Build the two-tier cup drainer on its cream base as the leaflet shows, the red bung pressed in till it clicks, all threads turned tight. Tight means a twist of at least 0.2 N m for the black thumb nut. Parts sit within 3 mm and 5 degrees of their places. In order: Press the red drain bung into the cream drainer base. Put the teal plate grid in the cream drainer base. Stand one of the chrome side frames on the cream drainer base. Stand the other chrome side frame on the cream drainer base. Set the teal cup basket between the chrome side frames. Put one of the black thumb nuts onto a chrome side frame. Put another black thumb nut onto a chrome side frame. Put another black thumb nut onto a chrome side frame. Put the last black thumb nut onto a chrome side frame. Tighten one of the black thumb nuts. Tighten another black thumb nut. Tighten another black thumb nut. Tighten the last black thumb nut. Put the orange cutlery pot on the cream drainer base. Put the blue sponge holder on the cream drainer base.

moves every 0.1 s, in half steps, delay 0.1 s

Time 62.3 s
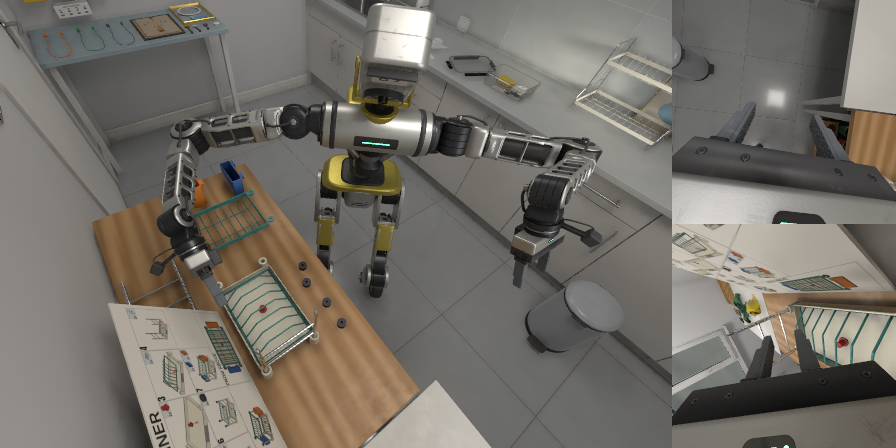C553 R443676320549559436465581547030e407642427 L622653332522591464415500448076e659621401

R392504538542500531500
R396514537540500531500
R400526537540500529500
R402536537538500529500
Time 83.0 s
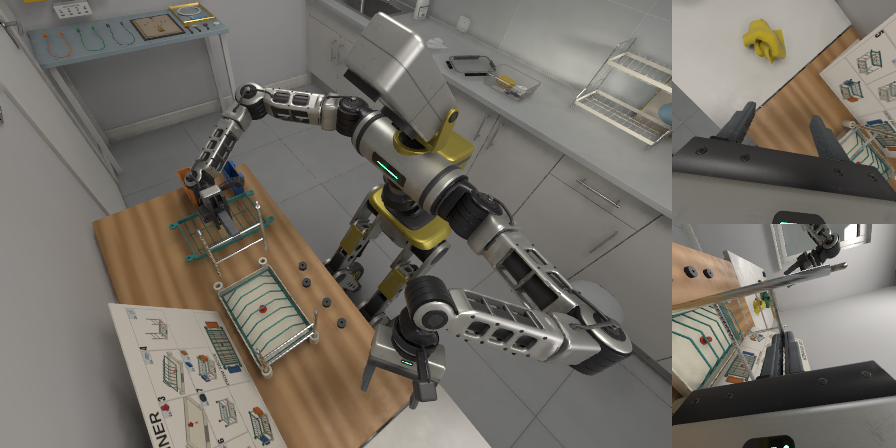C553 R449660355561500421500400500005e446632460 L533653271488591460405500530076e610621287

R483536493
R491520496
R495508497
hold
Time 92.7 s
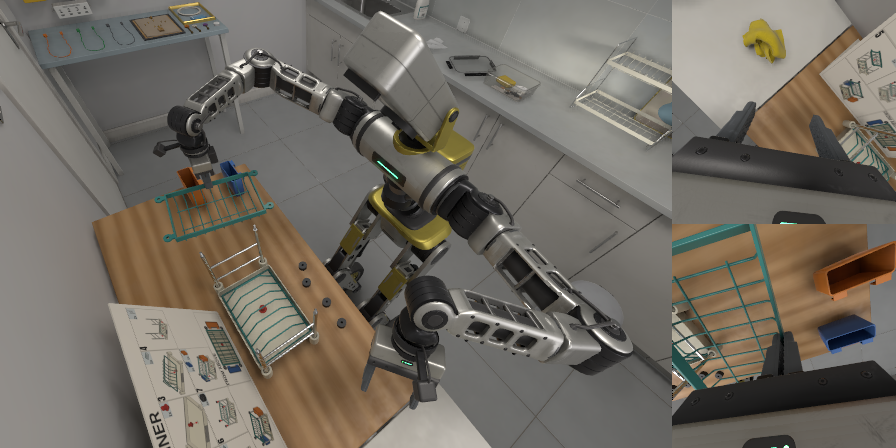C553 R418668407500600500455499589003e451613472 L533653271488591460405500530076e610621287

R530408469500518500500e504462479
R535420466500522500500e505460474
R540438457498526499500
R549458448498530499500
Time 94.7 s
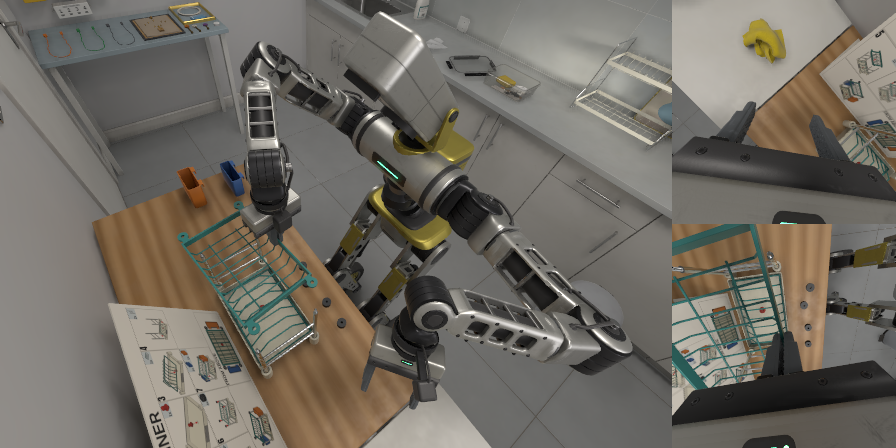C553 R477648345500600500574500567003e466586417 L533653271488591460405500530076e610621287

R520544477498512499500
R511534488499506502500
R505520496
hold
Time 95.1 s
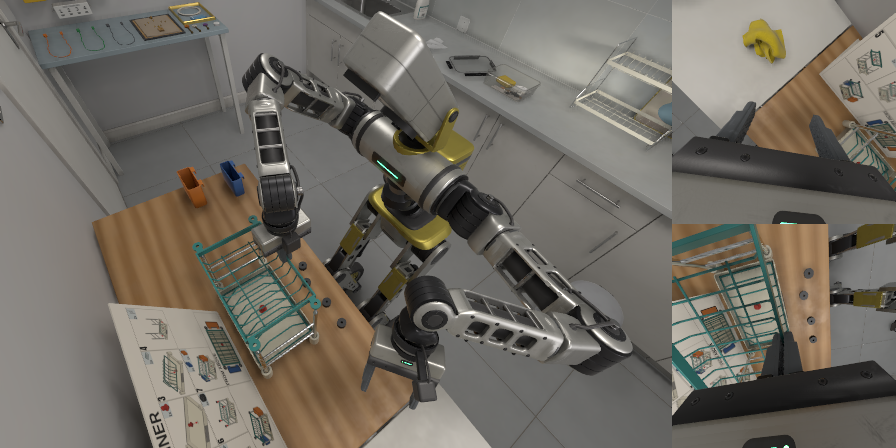C553 R481657340500600500579500561003e468589410 L533653271488591460405500530076e610621287

R500500500
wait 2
R498504499499500502500
R498510499
R498516499499500502500
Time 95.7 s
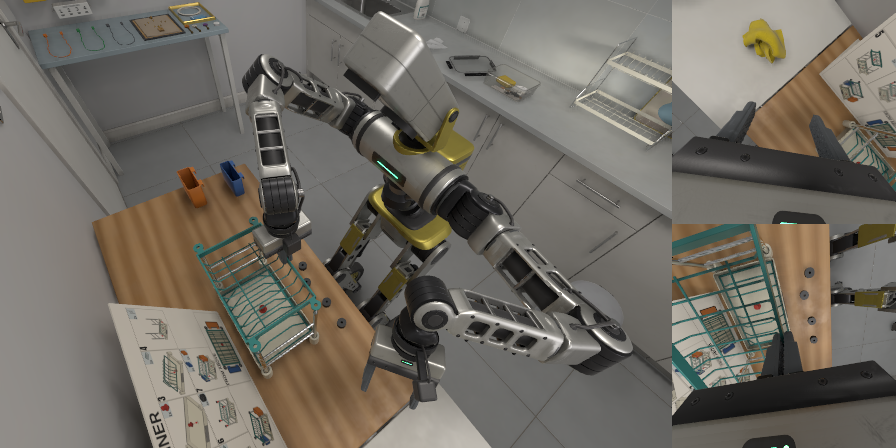C553 R481658340500600500579500561003e468589410 L533653271488591460405500530076e610621287

R498518499498500503500
R498518499
R500516500
R500512500
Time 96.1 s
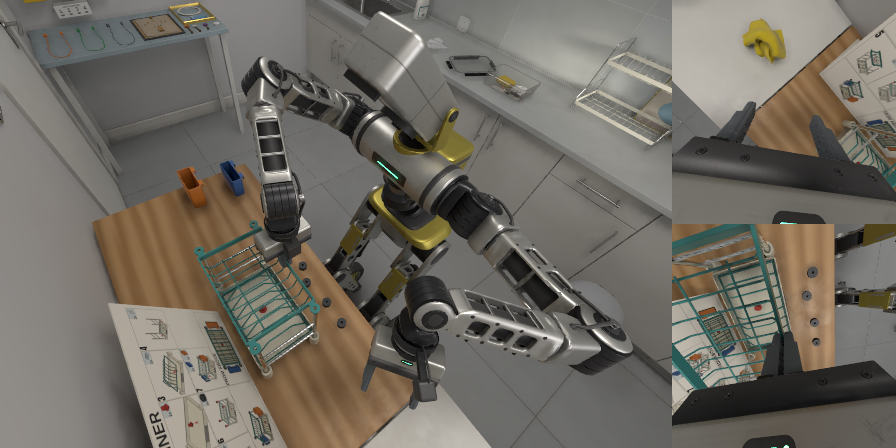C553 R481662340498600499579502561003e467590409 L533653271488591460405500530076e610621287

R497508501
hold
hold
R500498500
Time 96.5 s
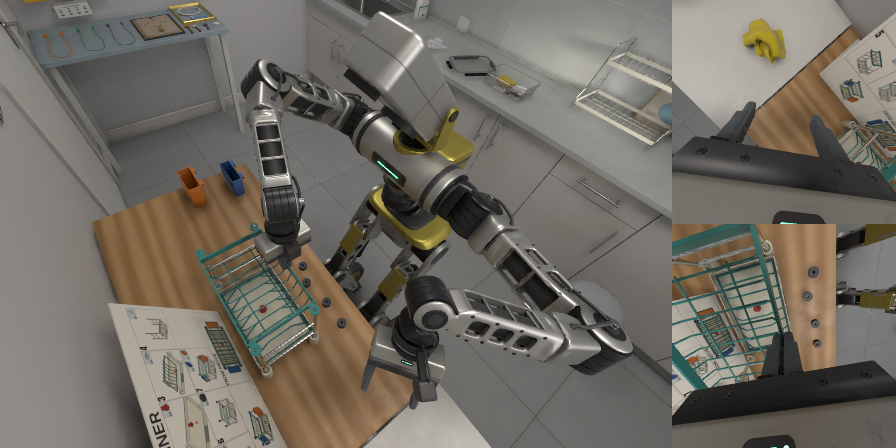C553 R481664340499600499579502561003e467591409 L533653271488591460405500530076e610621287

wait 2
R500500500
R500504500
R500510500
R500512500
R500510500
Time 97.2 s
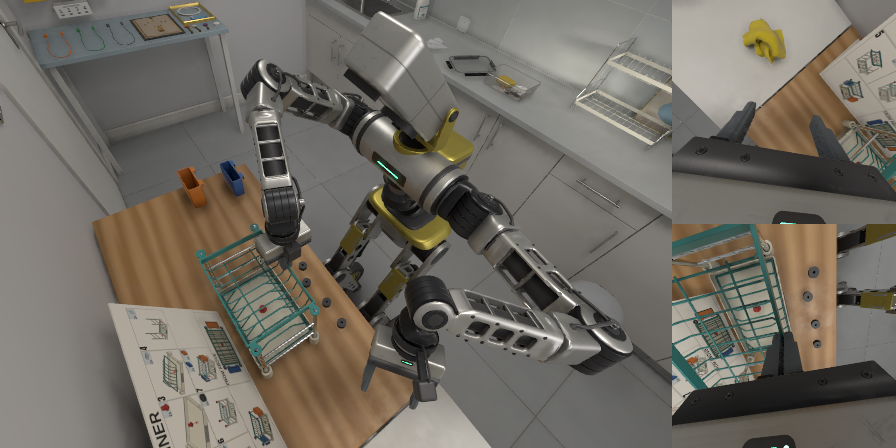C553 R481665340498600499579502561003e467592409 L533653271488591460405500530076e610621287

R500506500
R500504500
hold
hold
R500504500500500500523 L500500500500500500466
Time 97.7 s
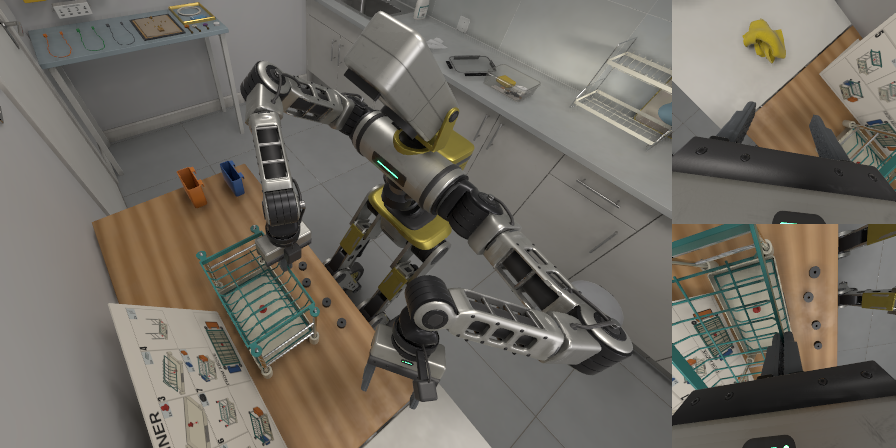C553 R481666340498600499579502561003e467592409 L533653271488591460405500530076e610621287

hold
hold
hold
R500496500 L498504503501502498500
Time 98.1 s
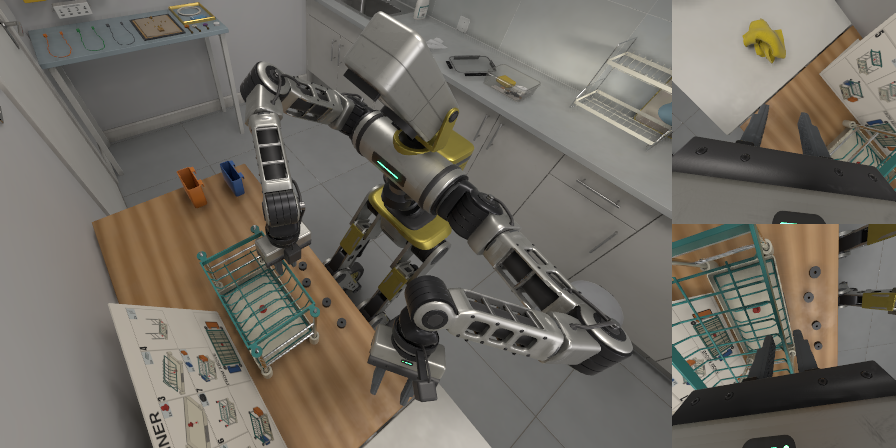C553 R481667340498600499579502561026e467592408 L533653271488591460405500530042e610621287

R500488500 L496510509502504497500
R499476502 L493520522503510495500
R497462505 L491532535506516492500
R488454514502496501500 L487544549508522488500
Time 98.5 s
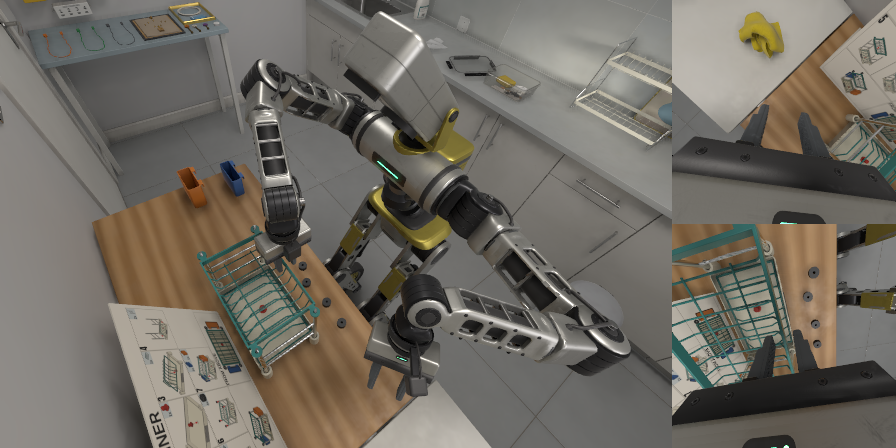C553 R480662341498600499579502561026e467590410 L532657276489592463407503537042e608621287

R478454526502490504500e501474532 L482554560511526488500
R467464543500484507500 L478560565512530486500
R453476560501478510500 L479562568514532486500
R442484572502474511500 L479564570514534486500
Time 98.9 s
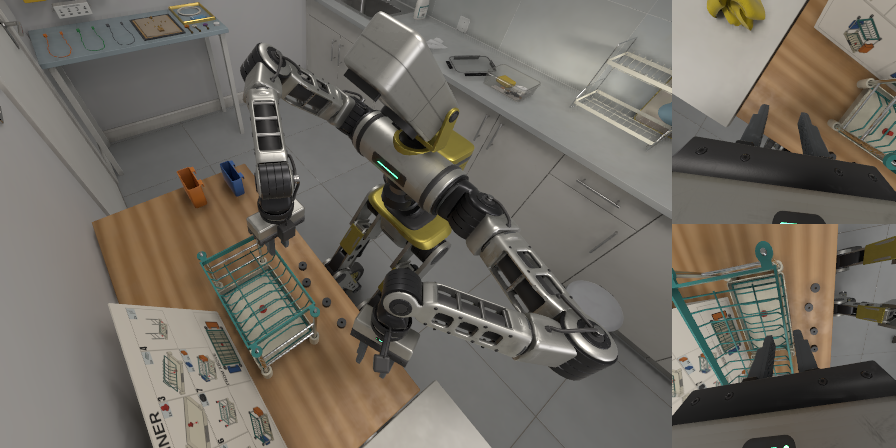C553 R475654348494600499573505568026e466586416 L528668287491596472417508555042e604622285

R439490577504472512500 L478566572514534486500
R438494579504472512500 L477564574515534488500
R436494582506472513500e484500585 L478564572516534491500e451510494
R435496584506470513500e488502586 L479562570516534491500
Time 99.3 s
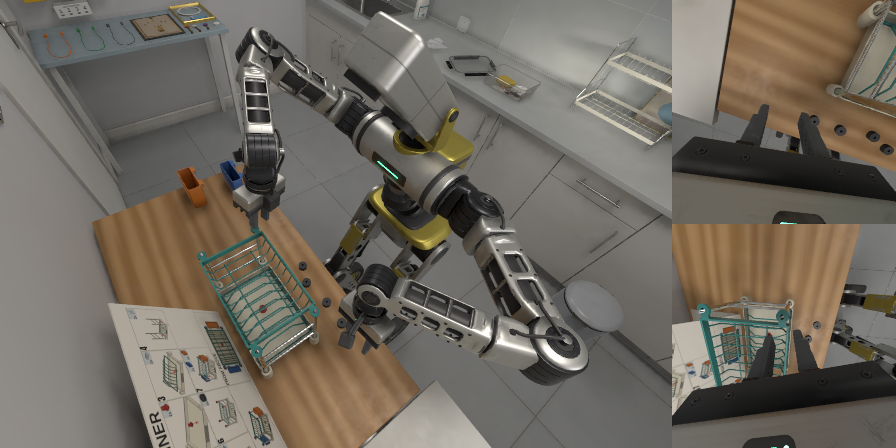C553 R461652365485599499556509582026e460586434 L523682304495599485434509575042e594625283

R433498585507470514500e489512589 L480558566514534493500
R432502587507470514500e491520590 L482554560513530494500
R432502587507470514500e495526590 L484548552512524496500
R433502585509472516500e499530588 L488536540509520497500
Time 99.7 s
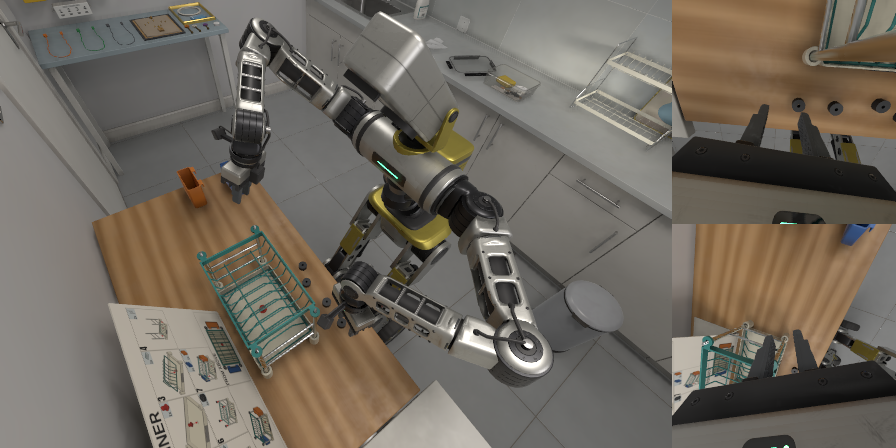C553 R446652384475597499535510593026e458588454 L519695318498600496455503589042e582628283

R436504582510472514500e497546584 L492522526507514497500
R438502579510472514500e497558580 L496512514
R438502579510474514500
R442502572511476512500e507558569 L500500500500502500500
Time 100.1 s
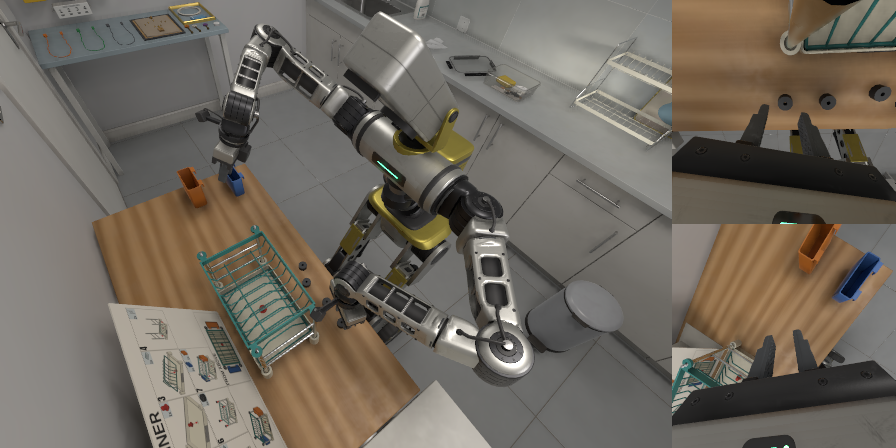C553 R432652402465594498513507599026e457598473 L518700323500600500462500593042e577631284

R450502565509478511500 L500500500
R458502552508484510500
R472500534506490506500
R486500517503494502500
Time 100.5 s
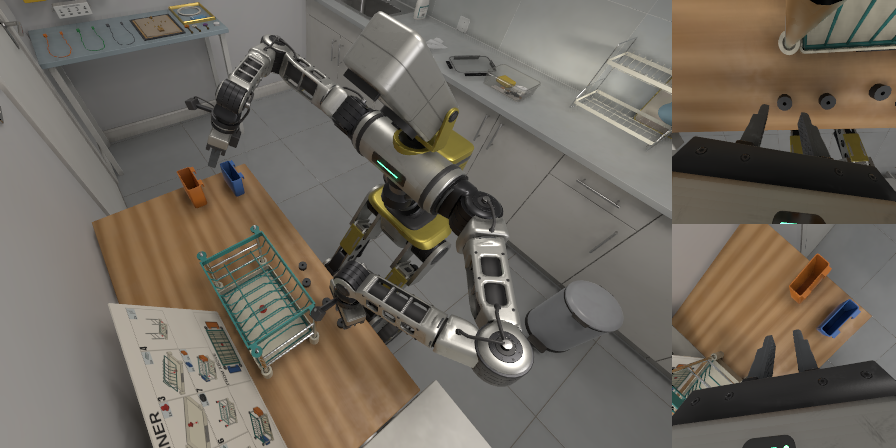C553 R422653415458591498498501600026e460609486 L518700323500600500463500593042e577631284

R496500507502498501500
hold
hold
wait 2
L500508500
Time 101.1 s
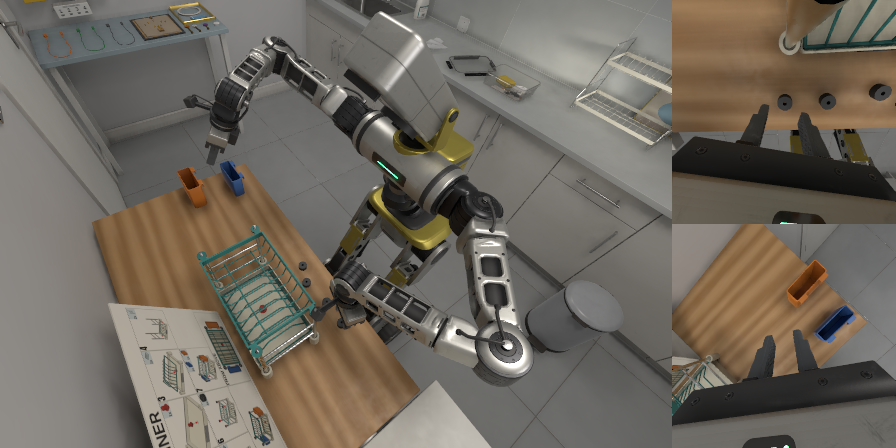C553 R421653417458591498496500600026e460611488 L518700323500600500463500593042e577631284

L500516500500498500500
L499526502
L499532502
L499534502
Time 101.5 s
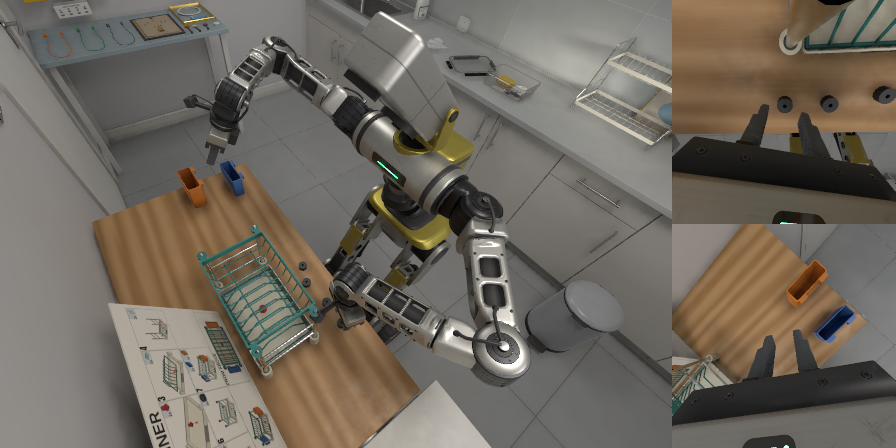C553 R421653417458591498496500600026e460611488 L518703323500600500462500593042e576632284

L500530500
L500524500
L500522500
L500516500
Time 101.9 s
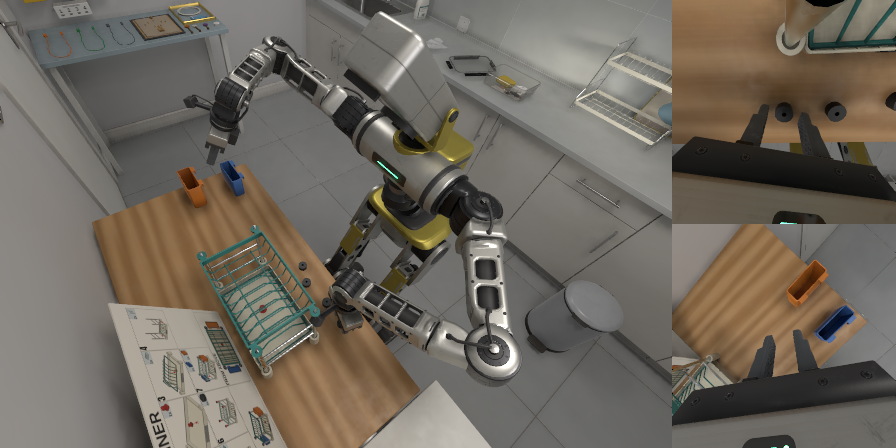C553 R421653417458591498496500600026e460611488 L518710323500600500462500593042e575636284

L500510500
hold
hold
hold
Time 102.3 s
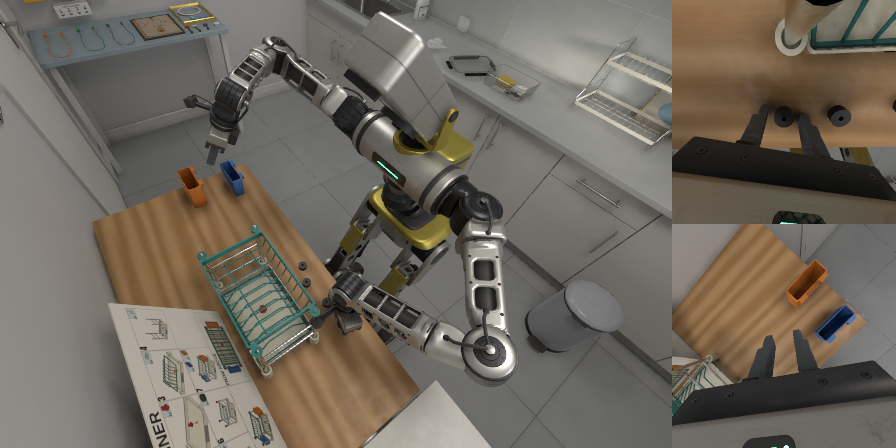C553 R421653417458591498496500600026e460611488 L518712323500600500462500593042e575637284

L500500500500500500460
L500500500500500500460
L500500500500500500464
hold
L500496500
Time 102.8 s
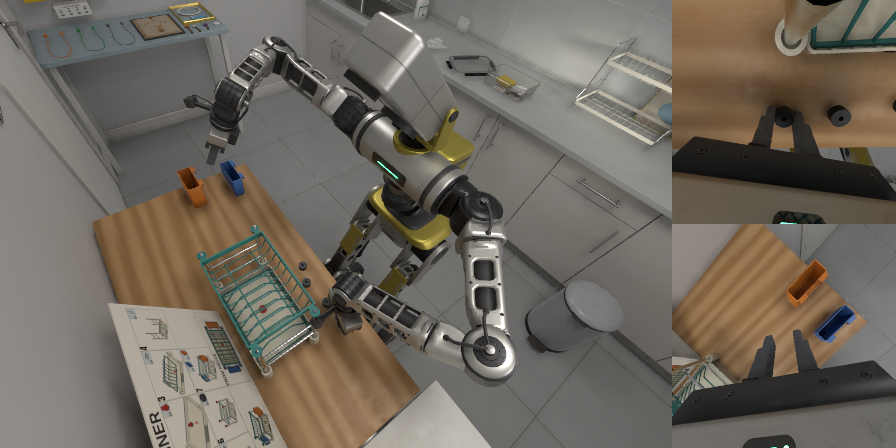C553 R421653417458591498496500600026e460611488 L518712323500600500462500593025e575637284

L500490500
L500478500
L500462500
L500444500
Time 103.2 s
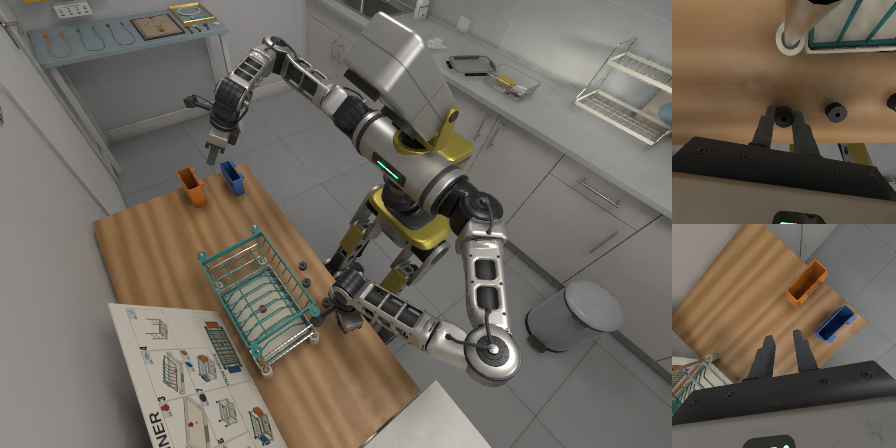C553 R421653417458591498496500600026e460611488 L518709323500600500462500593025e575636284

L500428500
L498416499
L497408498
L493406496e501454503
